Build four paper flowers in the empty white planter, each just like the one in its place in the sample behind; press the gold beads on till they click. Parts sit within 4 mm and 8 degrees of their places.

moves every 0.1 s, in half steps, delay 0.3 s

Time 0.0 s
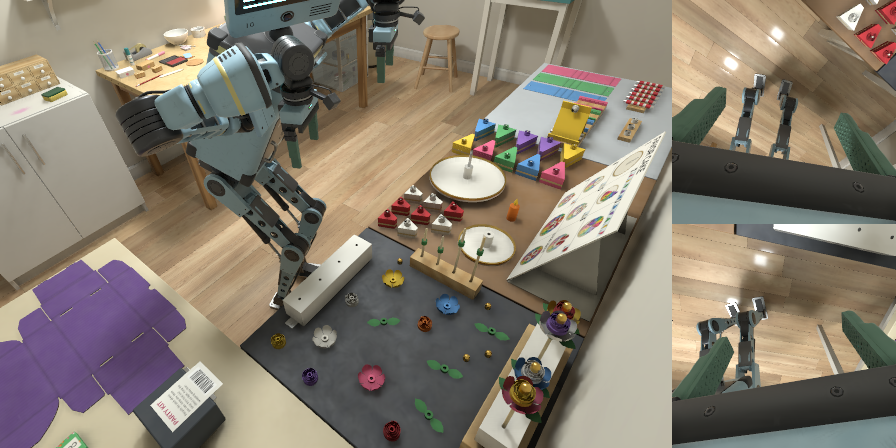C544 R473632449500600500474500403110e403595422 L524622533500600499474499403110e522582609

hold
R500494500 L498492499e511514496
R497478501e503490495 L498476499e523526489
R497460501499500497500e501476494 L497460501499500497500e526524484
R500452500e498460499 L498452499e518510482
R500452500e499452502 L498454499500500500500e509502482
R500462500e499452502 L500464500e505500485
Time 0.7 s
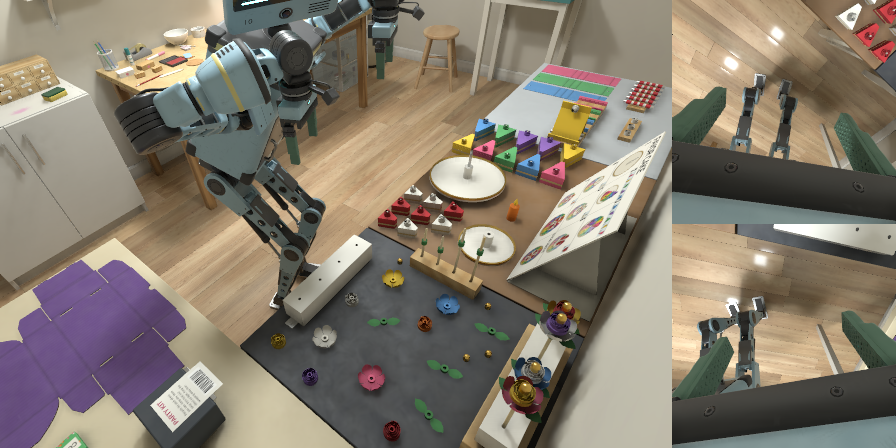C544 R473628449500600500474500403110e403594422 L524618533500600499474499403110e524585607

R503480499501500503500e502466501 L503482499501500503500e505508487
R503498499e504486500 L504500500e505518489
Re503500499 Le505516494
R500500500
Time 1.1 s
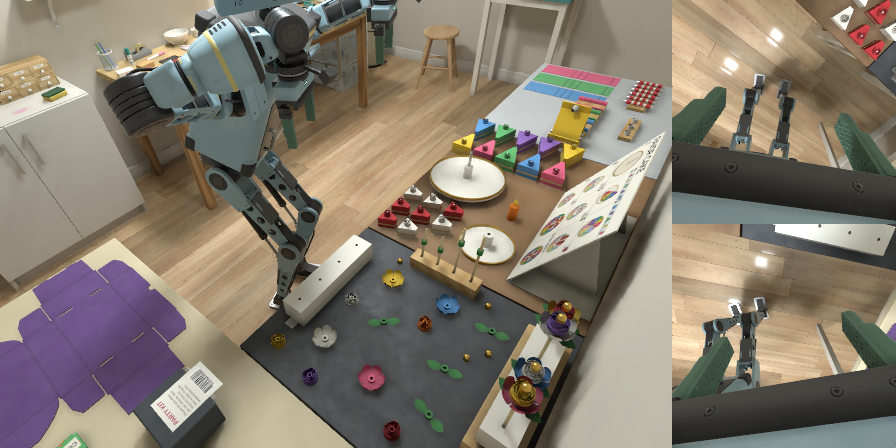C544 R473619449501600499474500403110e403584422 L524608533501600498474499403110e527586604

hold
hold
hold
B502497498
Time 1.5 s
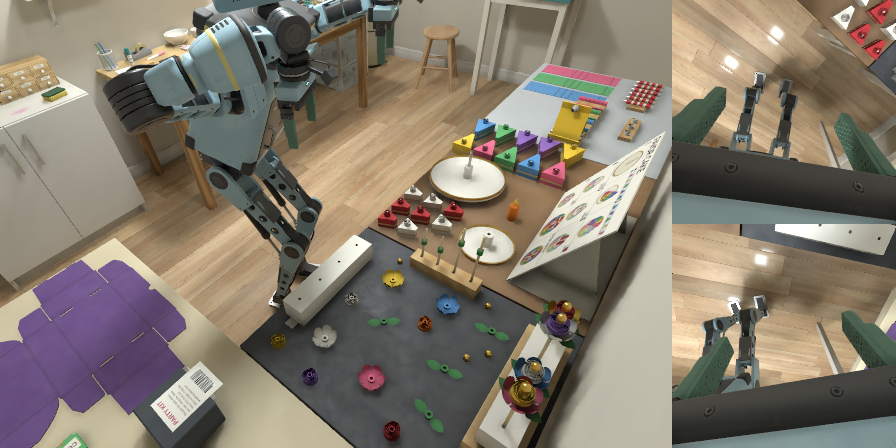C544 R473619449500600500474500403110e403582422 L524609533500600499474499403110e528588602

B504494496
L500500496 B506490493
B507486491
B509483489
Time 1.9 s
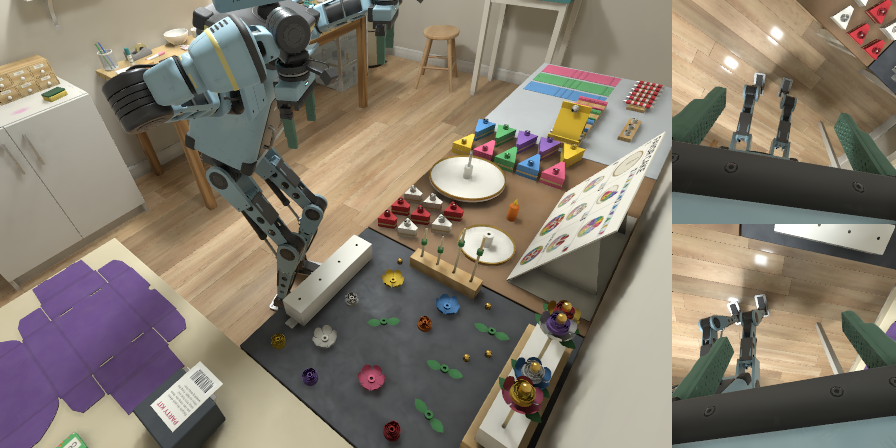C544 R473619448500600500474500404110e403582421 L524609532500600499474499403110e528588602

B511480487
B513477485
B515474483
B517472481
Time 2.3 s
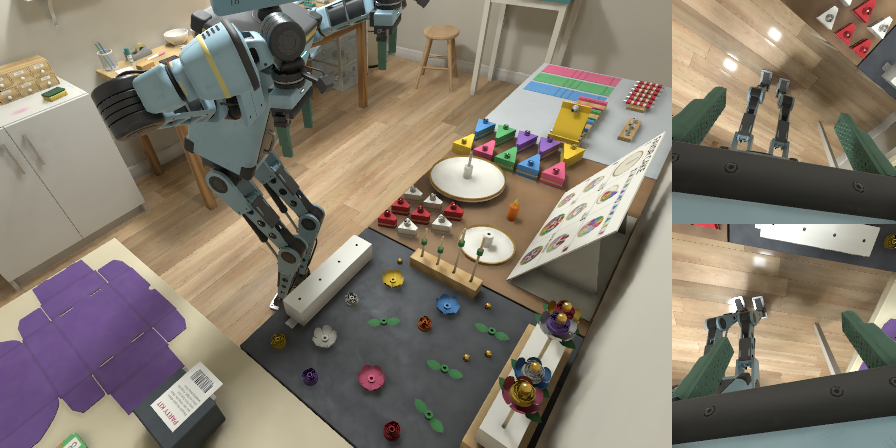C544 R471619439500600500471500404110e401582415 L525609522500600499471499404110e530588592

B518469479
B518467478
B519466477
B520464476
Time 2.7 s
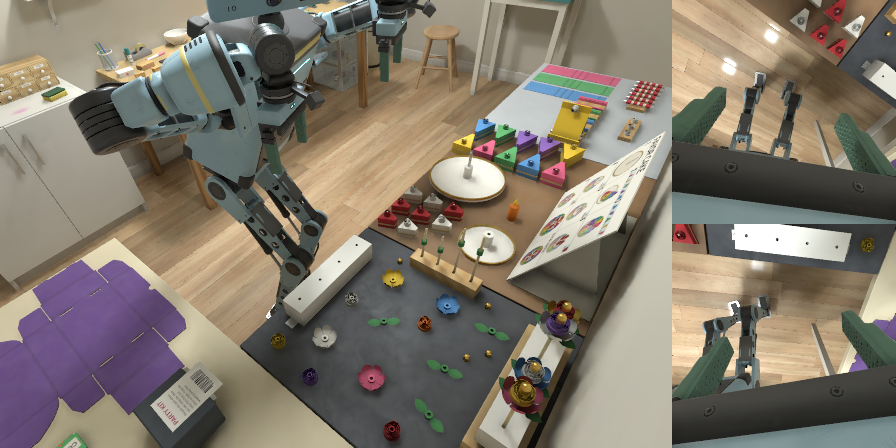C544 R468619423500600500465500406110e396582404 L526609503500600499466499406110e535588574

B521463476
B521462475
B521461474
B521461474
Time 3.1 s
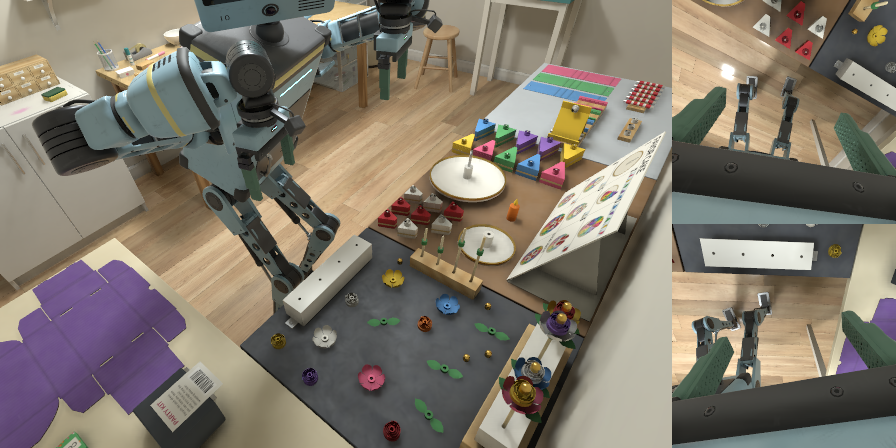C544 R462619403500600500459500409110e389582389 L526609478500600499459499409110e540588549

B522462475
B521462475
B520463476
B520464476
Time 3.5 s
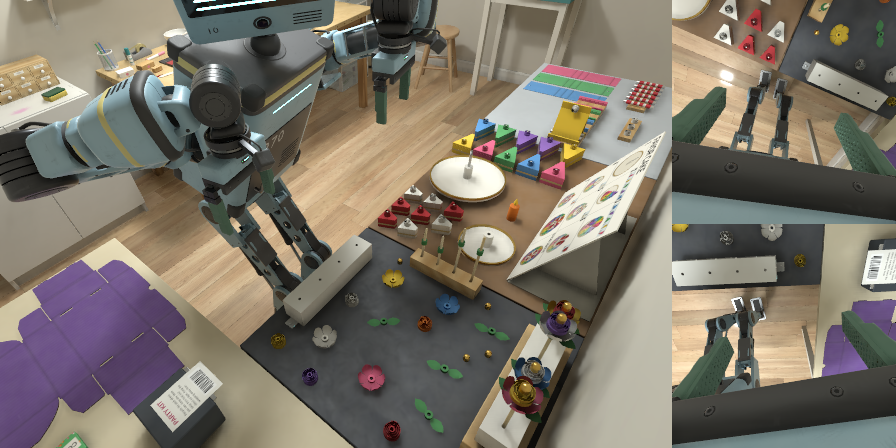C544 R453619381500600500452500412110e380582373 L523609450500600499452499412110e542588520

B519466477
B518468479
B517471481
B516473482
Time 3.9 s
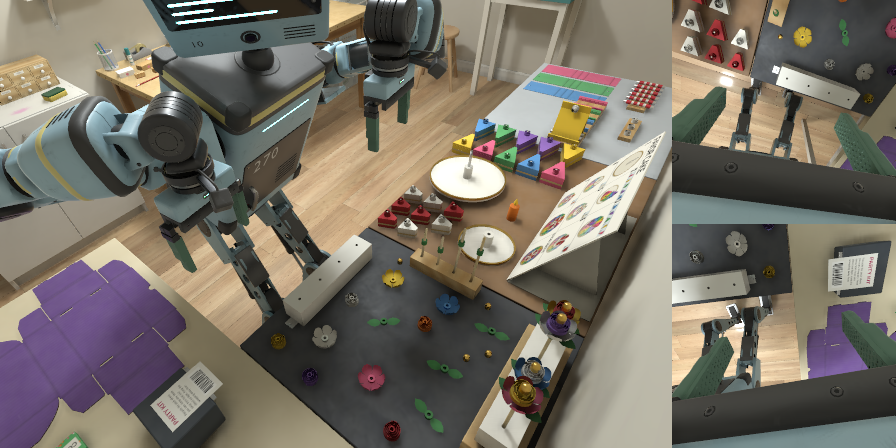C544 R444619360500600500445500416110e370582358 L519609425500600499446499416110e543588493

B514475483
B512478485
B511481487
B509485490
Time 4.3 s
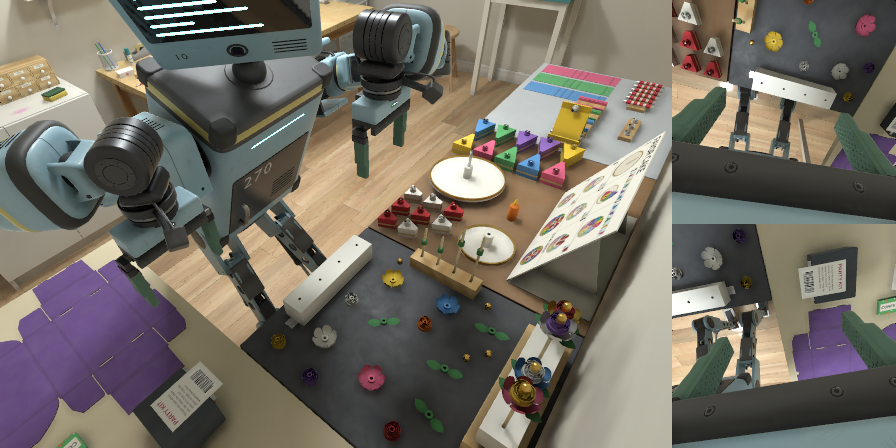C544 R436619345500600500440500420110e361582347 L514609405500600499441499419110e543588470

B507488492
B505492494
B503495497
hold
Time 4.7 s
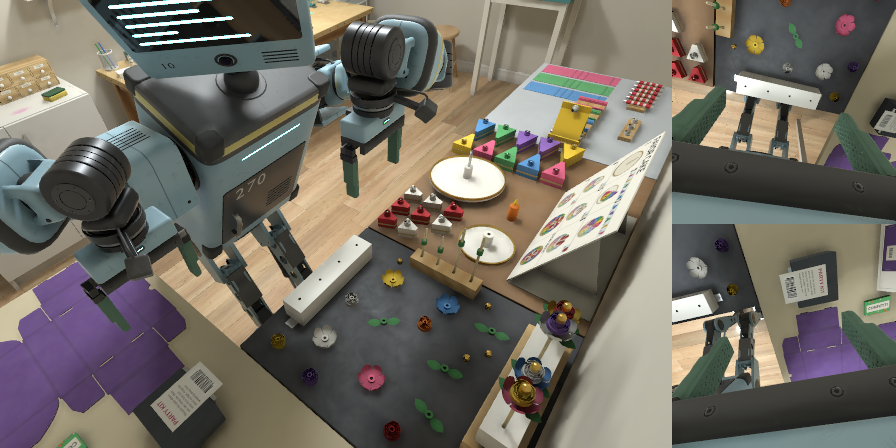C544 R430619336500600500437500422110e355582340 L510609392500600499438499422110e541588456

hold
hold
E511504
E537512
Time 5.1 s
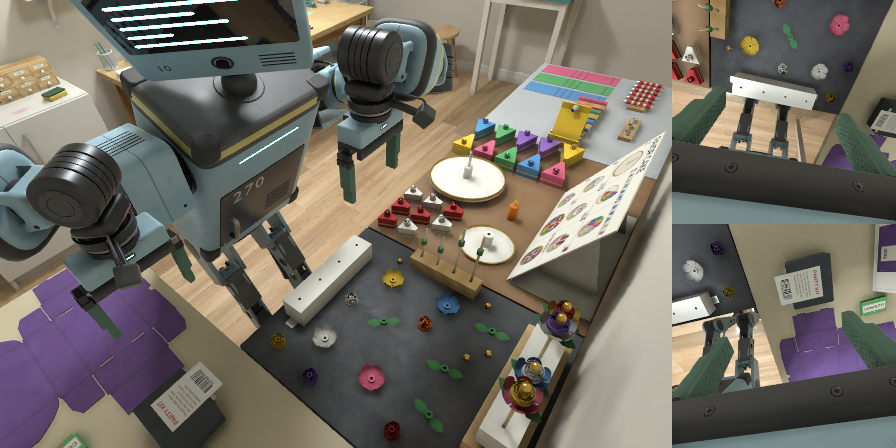C544 R428619334500600500437500422110e353582338 L510609390500600499437499422110e541588452

E570522
E602532
E621538
E626539
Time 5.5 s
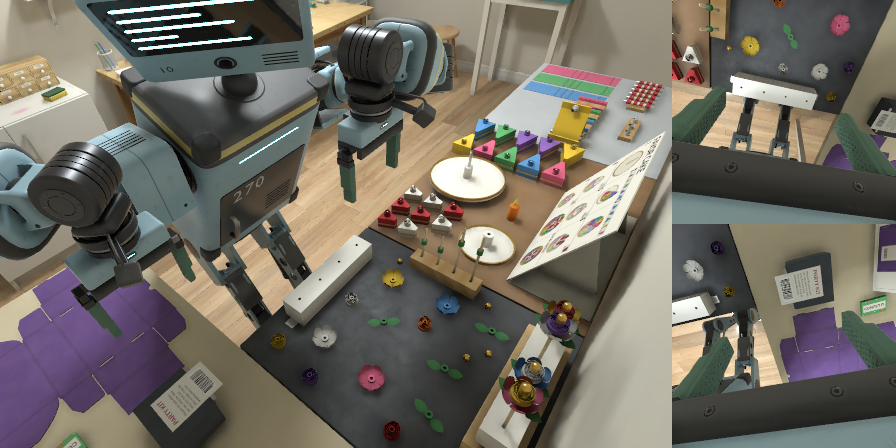C544 R428619334500600500437500422110e354582338 L510609390500600499437499422110e541588452

E614536
E588527
E552516
hold
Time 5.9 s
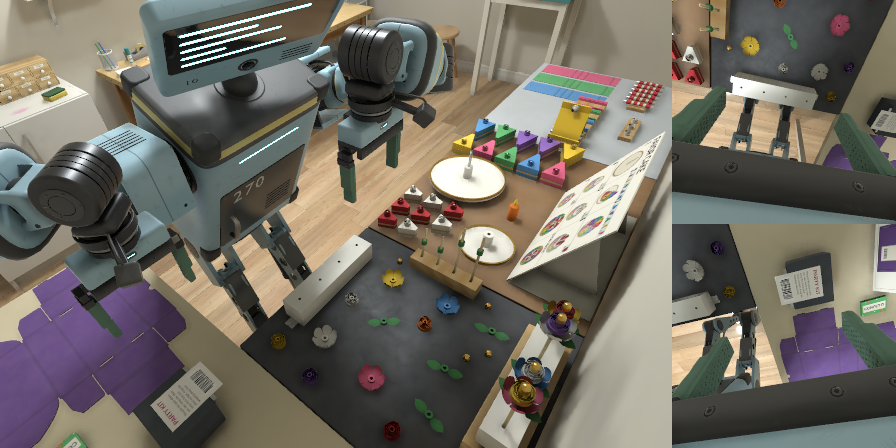C544 R428619334500600500437500422110e354582338 L510609390500600499437499422110e541588452

hold
hold
hold
hold
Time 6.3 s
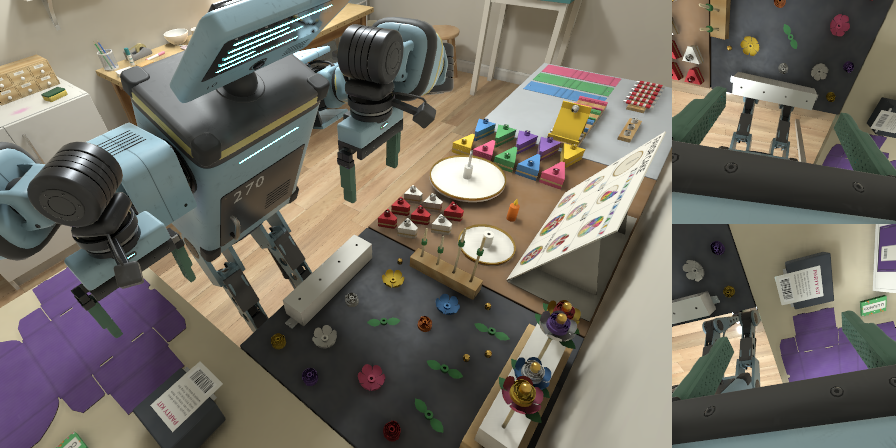C544 R428619334500600500437500422110e354582338 L510609390500600499437499422110e541588452

hold
L506512508500500500460e509498514
L516528516500500500460e518492532
L530550530500500500460e530492553
L543568543500500500460e538492572
L549580547500500500460e538496578
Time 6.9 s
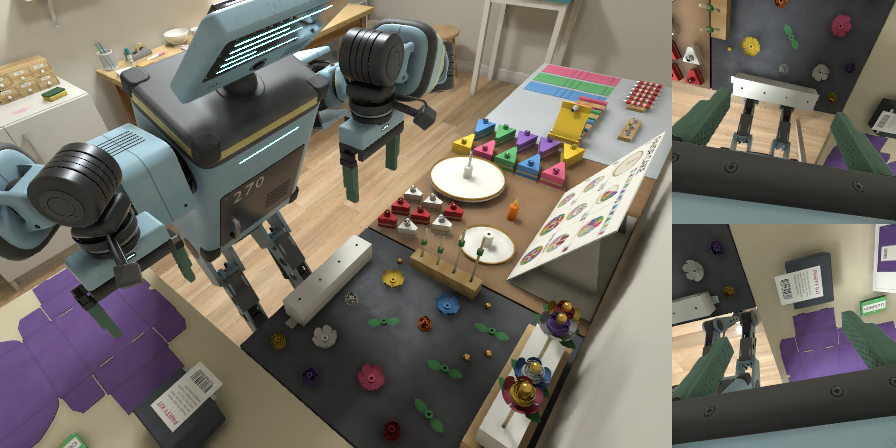C544 R428619334500600500437500422110e354582338 L510611391500600499437499422094e541588453

L549584550500500500466e537516570
L549586550e538538565
L548584549
L549584550
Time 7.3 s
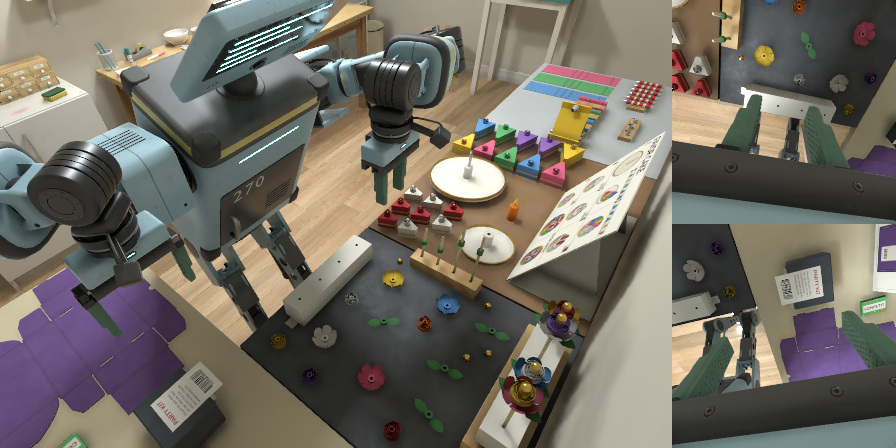C544 R428619334500600500437500422110e353582338 L520626400500600499437499422037e549586467

L549580550
L548584549503500500500
L547584547
L543574543
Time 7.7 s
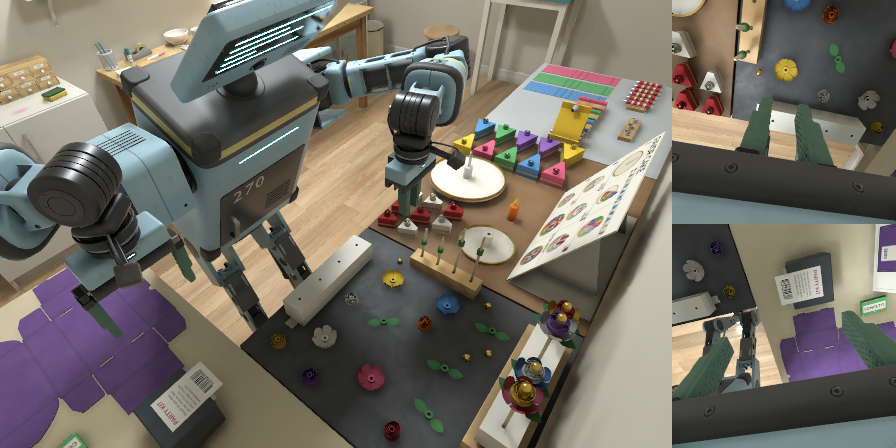C544 R428619334500600500437500422110e353582338 L530645411500600499437499422024e556596481

L535560536
L524542527
L516526516
hold
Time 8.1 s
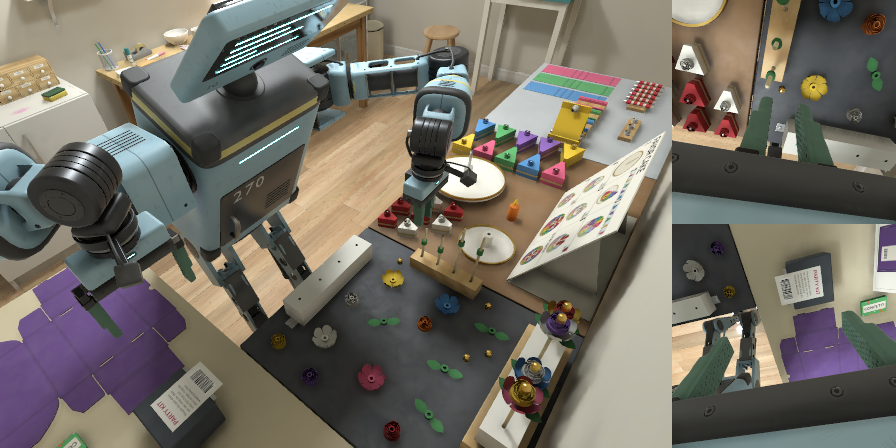C544 R428619334500600500437500422110e353582338 L540662421500600500438500422024e560607494

L501502502
hold
hold
L502510499
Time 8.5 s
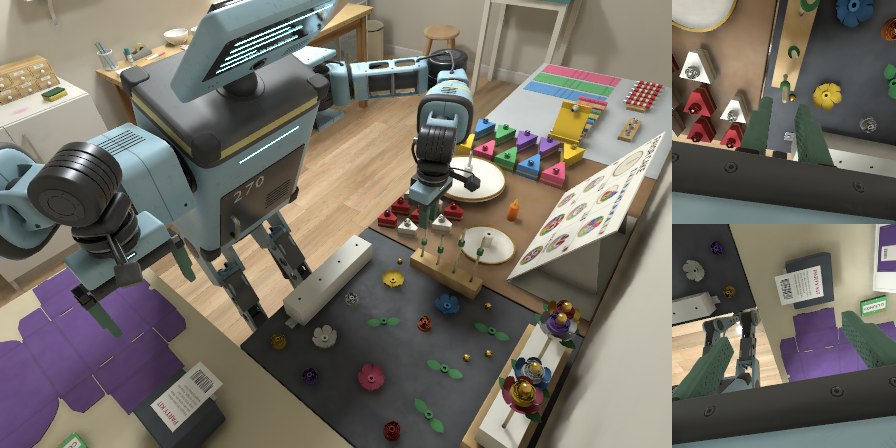C544 R428619334500600500437500422110e353582338 L543667424500600500438500422024e560611499

L502524499500500500493
L500538500
L500544500
L500538500
L500524500
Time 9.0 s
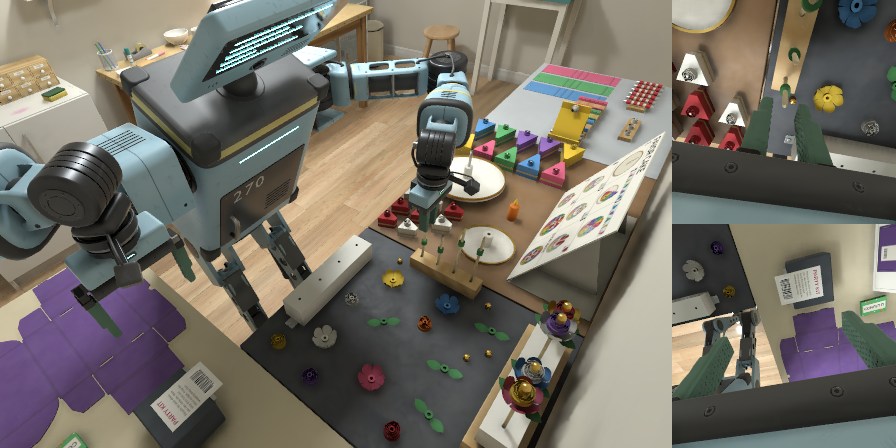C544 R428619334500600500437500422110e354582338 L543671424500600500438500422018e560612498

L500510500
hold
hold
L500500500500500500489
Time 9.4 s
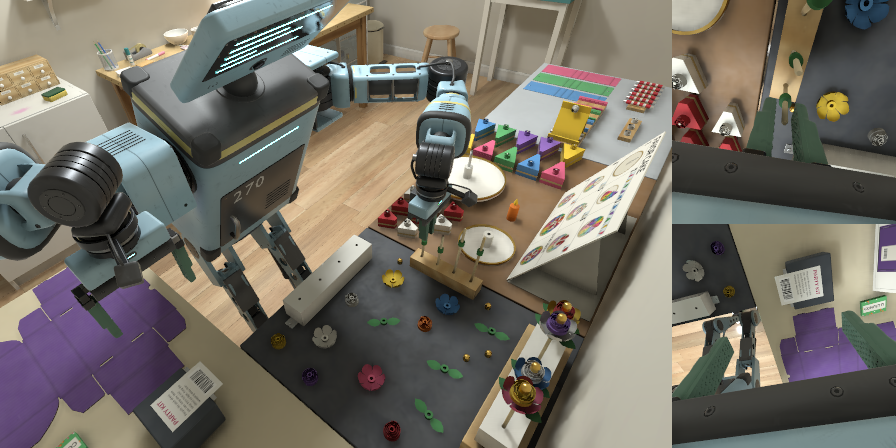C544 R428619334500600500437500422110e354582338 L543678424500600500438500422017e560616498

hold
hold
hold
hold
L501500502500500500497
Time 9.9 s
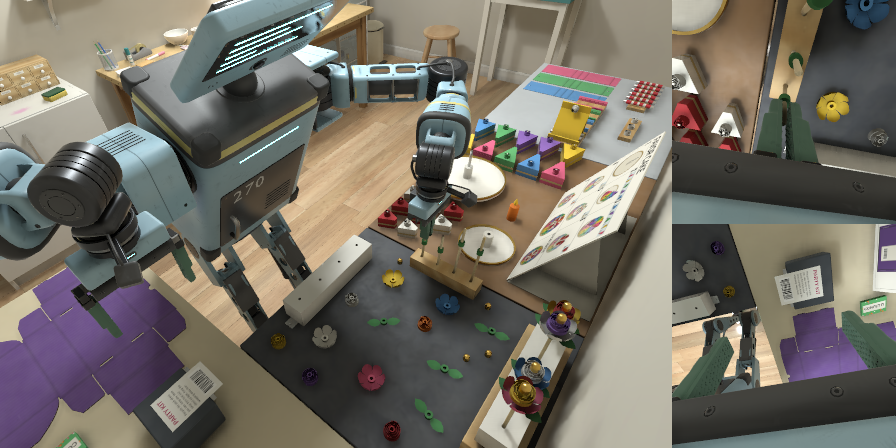C544 R428619334500600500437500422110e354582338 L543678424500600500438500422006e560616498

hold
hold
L501486502502500499508
L501470502
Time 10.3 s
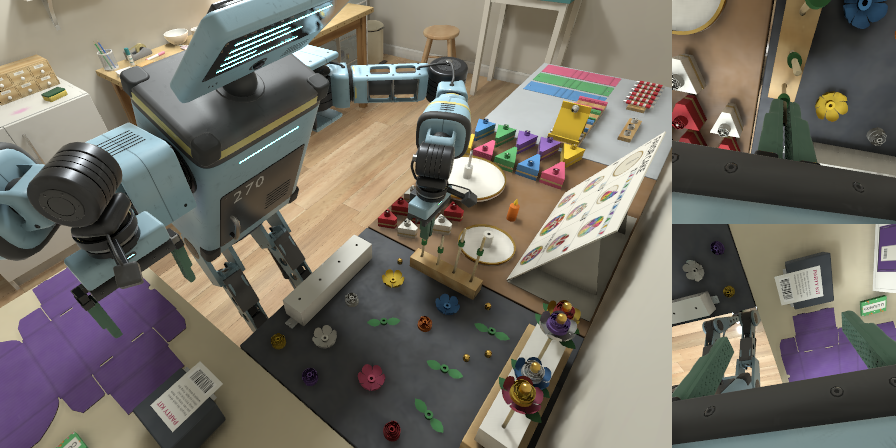C544 R428619334500600500437500422110e353582338 L543678424499600499438499422004e560616498

L498454501
L491446502
L467452507
L440464508
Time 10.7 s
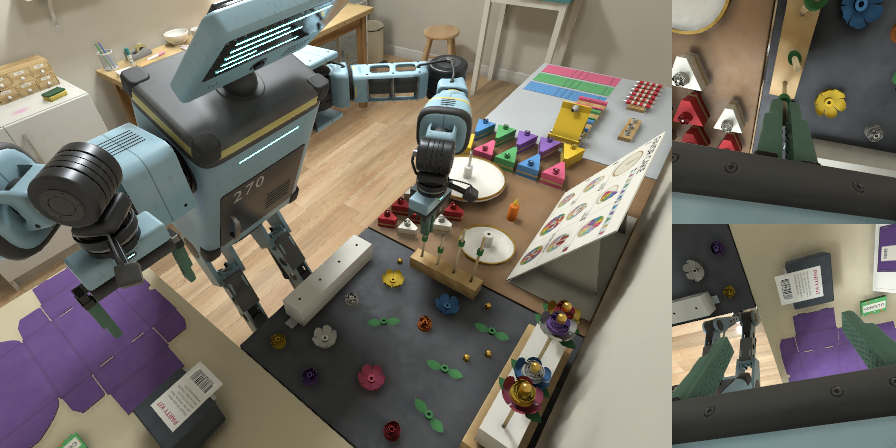C544 R428619334500600500437500422110e354582338 L543674424500600499438499422005e560615499

L417480509e498478478
L404490512e498482473
L401496514
L402496513
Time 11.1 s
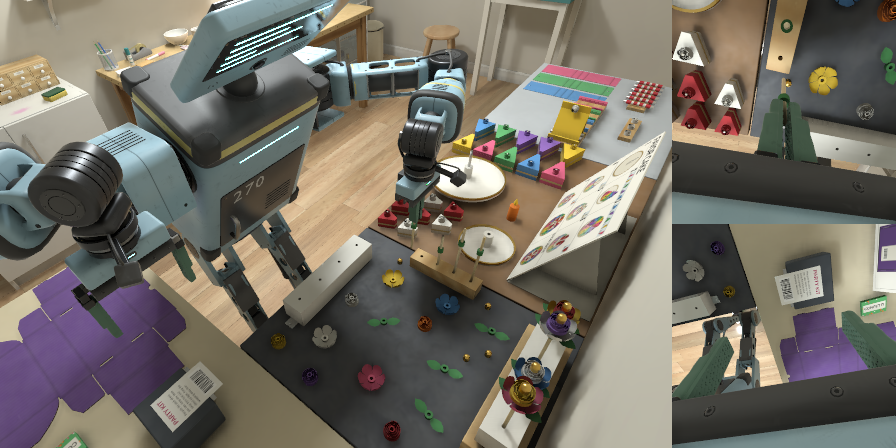C544 R428619334500600500437500422110e354582338 L534664425500600500438500422005e560610498

L414498511
L431498510
L451500507
L473500504
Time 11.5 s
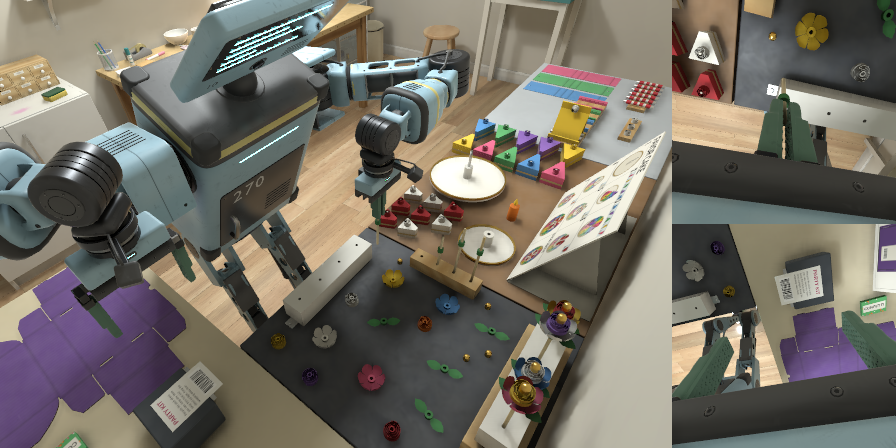C544 R428619334500600500437500422110e354582338 L512663428500600500437500422005e560607490

L488500502
hold
L500500500
hold
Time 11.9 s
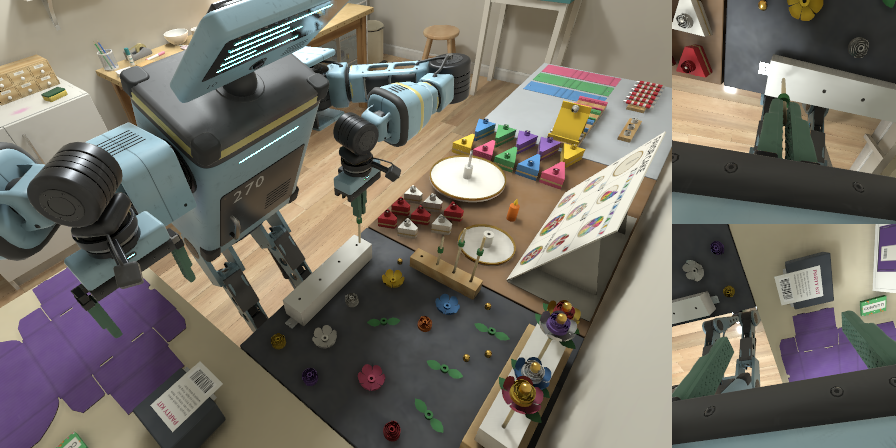C544 R428619334500600500437500422110e354582338 L503663430500600500438500422005e558607482

L498500501
L494504505497500497500
L491510508
L491510508497500497500
L494510505e500498497
L497510503e500496500
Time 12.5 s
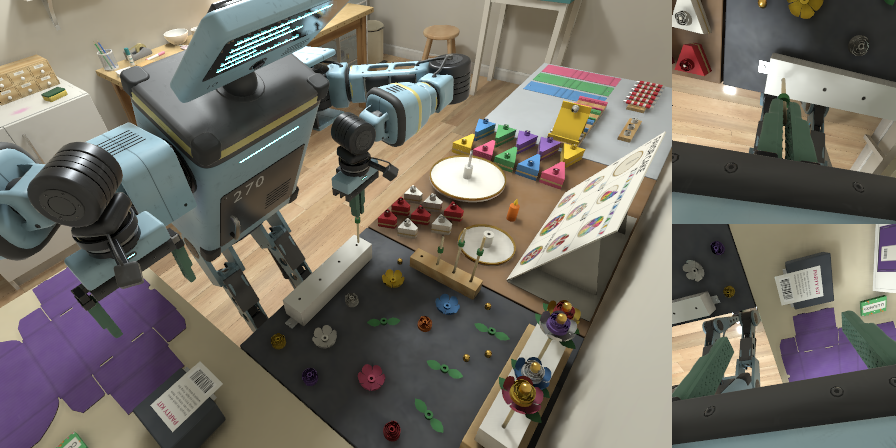C544 R428619334500600500437500422110e353582338 L502664430501600499438500422005e558607482

L500508500e500502500
L500512500
L500518500
L500510500
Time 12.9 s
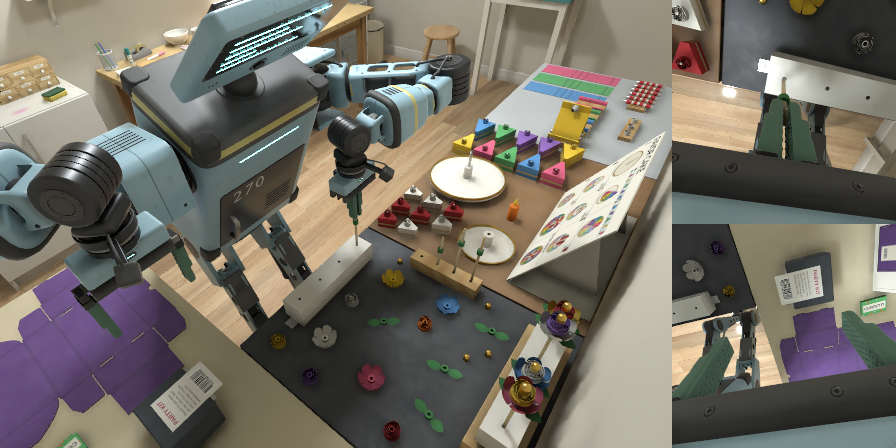C544 R428619334500600500437500422110e353582338 L501666431502600498438500422005e558607481

hold
hold
L500510500
L500520500
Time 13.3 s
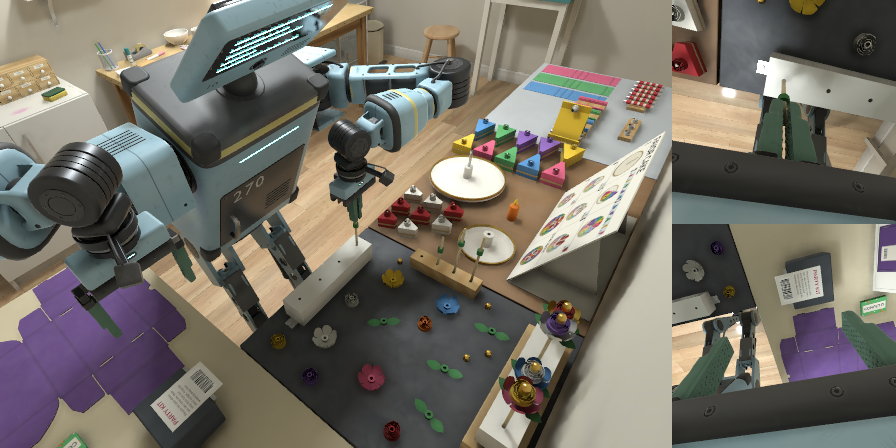C544 R428619334500600500437500422110e353582338 L501669431502600498438500422005e558609481

L500524500
L500524500
L500520500
L500512500
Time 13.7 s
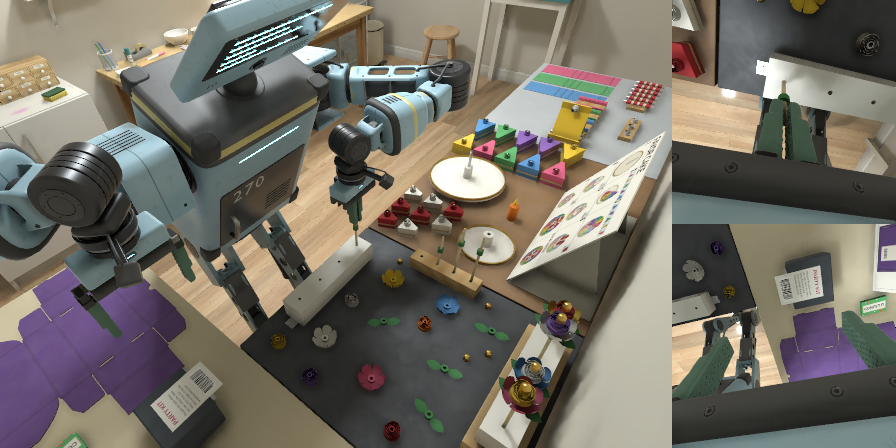C544 R428619334500600500437500422110e353582338 L501671431502600498438500422005e558610481

L500506500
L500504500500500500512
hold
hold
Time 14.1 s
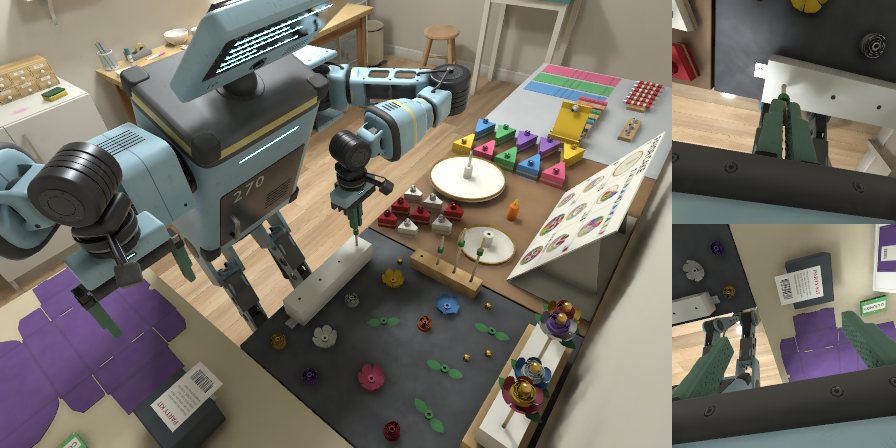C544 R428619334500600500437500422110e353582338 L501675431502600498438500422005e558613481

hold
hold
hold
L500486500
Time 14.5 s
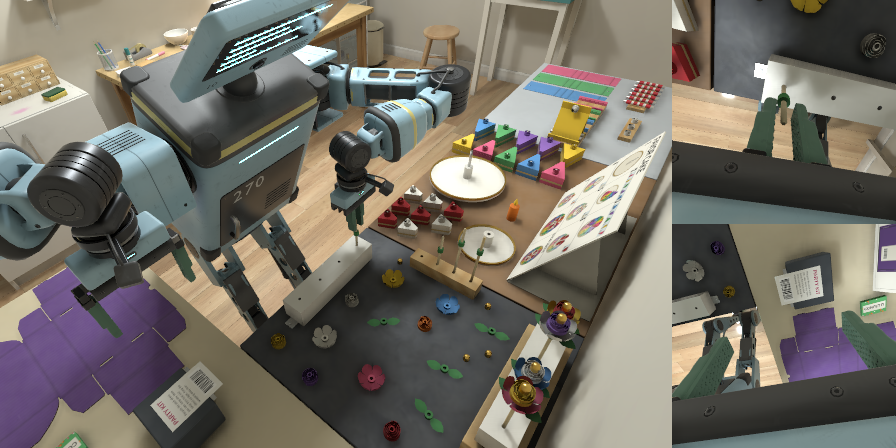C544 R428619334500600500437500422110e353582338 L501675431502600498438500422017e558614481

L502472499
L504458499
L513452497
L540462488
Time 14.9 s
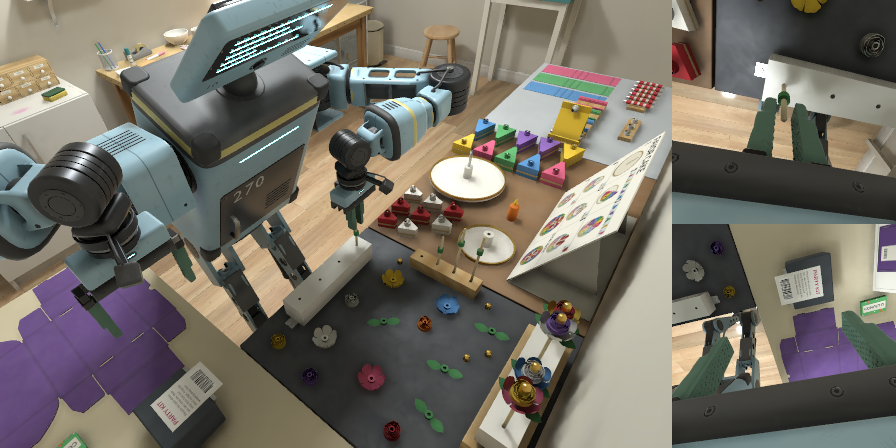C544 R428619334500600500437500422110e353582338 L501673431502600498438500422017e558613481

L567478481501500502507e506486542
L585494477e507494546
L595502474
L596508473
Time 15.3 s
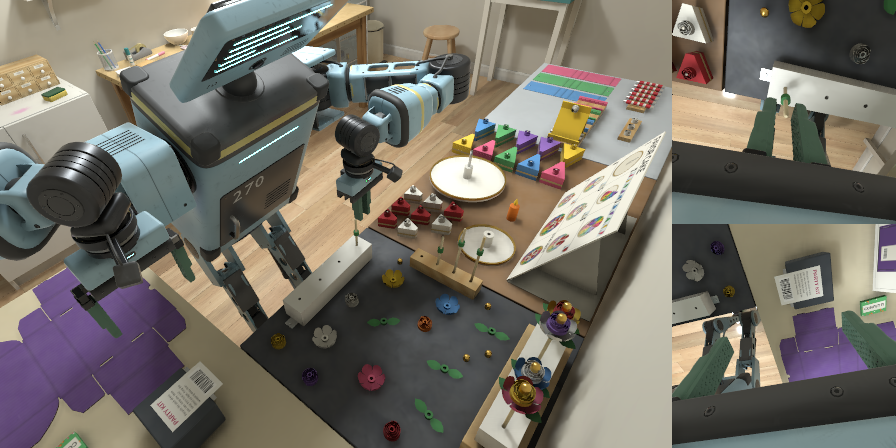C544 R428619334500600500437500422110e353582338 L507665429502600498437500422017e559608484

L598510474502498499500
L596510473
L595510474501500502500
L582510477
